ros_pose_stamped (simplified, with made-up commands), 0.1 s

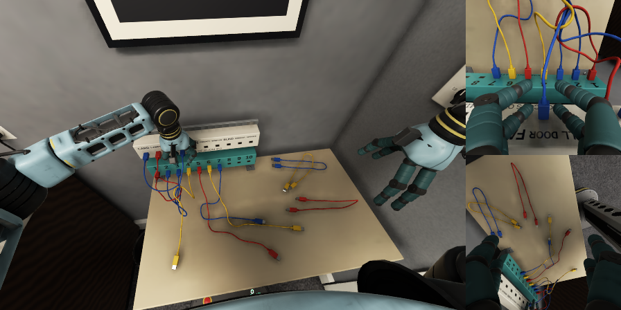R 282 -369 1120, 6 17 -98, -93 36 1, 112, tips 19 -66 131, 19 66 131, -19 66 131, -19 -66 131. L 531 95 978, 15 -1 -99, 1 100 -1, 28, tips 18 22 131, 19 -22 131, -19 -22 131, -19 22 131. Base. Camera 128 -14 1449, 63 -11 -77, -17 -99 0
right_pose: {position: {x: 0.2821, y: -0.3693, z: 1.1205}, orientation: {x: -0.563, y: 0.822, z: 0.052, w: 0.072}}
right_gripper: {position: 0.1117}
right_thumb: {thumb_x: 0.0190, thumb_y: -0.0656, thumb_z: 0.1308}
right_index: {index_x: 0.0186, index_y: 0.0660, index_z: 0.1311}
right_middle: {middle_x: -0.0186, middle_y: 0.0660, middle_z: 0.1309}
right_ring: {ring_x: -0.0186, ring_y: -0.0661, ring_z: 0.1311}
left_pose: {position: {x: 0.5310, y: 0.0946, z: 0.9779}, orientation: {x: 0.004, y: 0.997, z: -0.003, w: 0.073}}
left_gripper: {position: 0.0282}
left_thumb: {thumb_x: 0.0183, thumb_y: 0.0224, thumb_z: 0.1312}
left_index: {index_x: 0.0186, index_y: -0.0220, index_z: 0.1311}
left_middle: {middle_x: -0.0186, middle_y: -0.0219, middle_z: 0.1308}
left_ring: {ring_x: -0.0186, ring_y: 0.0216, ring_z: 0.1311}
base: {forward: 0.0000, left: 0.0000, turn_left: 0.000}

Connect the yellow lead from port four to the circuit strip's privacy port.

right_pose: {position: {x: 0.2824, y: -0.3693, z: 1.1203}, orientation: {x: -0.562, y: 0.822, z: 0.053, w: 0.072}}
right_thumb: {thumb_x: 0.0190, thumb_y: -0.0657, thumb_z: 0.1307}
right_index: {index_x: 0.0186, index_y: 0.0658, index_z: 0.1310}
right_middle: {middle_x: -0.0186, middle_y: 0.0662, middle_z: 0.1308}
right_ring: {ring_x: -0.0186, ring_y: -0.0658, ring_z: 0.1309}
left_pose: {position: {x: 0.5232, y: 0.0946, z: 0.9849}, orientation: {x: 0.004, y: 0.997, z: -0.003, w: 0.073}}
left_gripper: {position: 0.0271}
left_thumb: {thumb_x: 0.0183, thumb_y: 0.0219, thumb_z: 0.1312}
left_index: {index_x: 0.0186, index_y: -0.0218, index_z: 0.1311}
left_middle: {middle_x: -0.0186, middle_y: -0.0212, middle_z: 0.1309}
left_ring: {ring_x: -0.0186, ring_y: 0.0224, ring_z: 0.1314}
base: {forward: 0.0001, left: 0.0000, turn_left: 0.000}
